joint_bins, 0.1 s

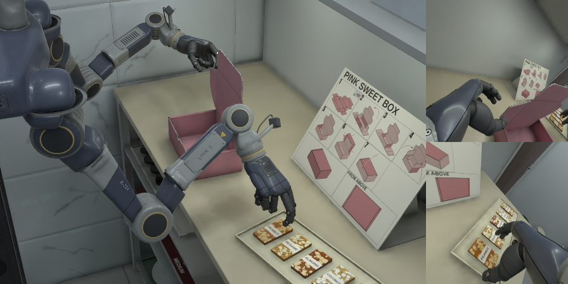R joints 9 37 -21 87 -25 -110 65, 539 -267 75, 0 0 -100, 40 -92 0, 81, tips 15 -1 125, 24 95 126, 6 95 125, -10 40 66, -22 39 59. L joints 55 50 -32 63 92 -83 4, 570 315 181, 0 -91 -42, -100 0 0, 36, tips 15 -21 124, 23 -72 125, 6 -72 125, -10 -40 67, -22 -39 59. Torso joints 602. Base. Camera 45 -1293 984, 27 80 -54, 95 -32 0

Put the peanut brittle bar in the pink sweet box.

132 124 127 133 133 135 115 251 128 128 128 128 128 128 128 128 128 128 128 128 128 128 128 128 128 128 128 128 128 128 95 128 128 128 128 128 128 128 128 128 128 128 128 128 128 128 128 128 128 128
